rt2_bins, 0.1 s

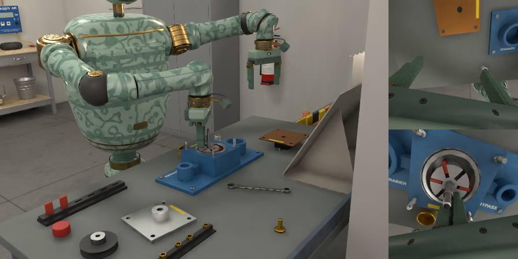R 465 27 83, -1 1 -100, 65 -76 -1, 4. L 420 362 212, 0 0 -100, -17 -99 0, 103. Base. Camera 1332 -673 491, -75 58 -31, 62 78 -4

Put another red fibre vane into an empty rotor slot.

0 128 128 128 128 128 128 255 128 128 128 128 128 128 15 128 128 128
